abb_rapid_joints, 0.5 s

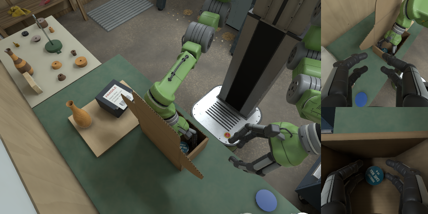R joints -19 34 44 19 62 -106 54, 624 118 887, 0 50 -87, 100 0 0, 52, tips 18 -34 147, 18 34 146, -18 34 146, -18 -34 146. L joints 25 15 69 54 115 -158 113, 593 262 1111, 43 -51 -75, -77 -64 0, 32, tips 18 24 146, 18 -24 146, -18 -24 146, -18 24 146. Torso joints 652. Base. Camera 828 266 1610, -31 -41 -86, -75 66 -5
T_ROB_R: MoveAbsJ [-19.3,34.4,44.2,19.4,61.5,-106.0,53.9], vmax, fine, tool0;
T_ROB_R: g_MoveTo 52.3;
T_ROB_R: Set_thumb [18.4,-34.0,146.5];
T_ROB_R: Set_index [18.4,34.3,146.5];
T_ROB_R: Set_middle [-18.4,34.1,146.5];
T_ROB_R: Set_ring [-18.4,-34.3,146.3];
T_ROB_L: MoveAbsJ [25.4,15.3,69.3,53.8,114.6,-157.8,112.6], vmax, fine, tool0;
T_ROB_L: g_MoveTo 32.1;
T_ROB_L: Set_thumb [18.4,24.2,146.4];
T_ROB_L: Set_index [18.4,-23.9,146.3];
T_ROB_L: Set_middle [-18.4,-23.9,146.3];
T_ROB_L: Set_ring [-18.4,23.6,146.1];
Set_torso [651.6];
Set_base [0.0,0.0,0.0];

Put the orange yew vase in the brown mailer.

T_ROB_R: MoveAbsJ [-16.5,31.7,53.4,17.9,66.2,-114.2,58.0], vmax, fine, tool0;
T_ROB_R: g_MoveTo 52.8;
T_ROB_R: Set_index [18.4,34.9,146.5];
T_ROB_R: Set_middle [-18.4,33.9,146.4];
T_ROB_R: Set_ring [-18.4,-34.2,146.5];
T_ROB_L: MoveAbsJ [25.4,15.3,69.4,53.8,114.7,-157.8,112.6], vmax, fine, tool0;
T_ROB_L: g_MoveTo 32.4;
T_ROB_L: Set_thumb [18.4,24.0,146.0];
T_ROB_L: Set_index [18.4,-23.8,146.2];
T_ROB_L: Set_middle [-18.4,-23.8,146.2];
T_ROB_L: Set_ring [-18.4,23.9,146.2];
Set_base [-0.1,0.1,0.0];
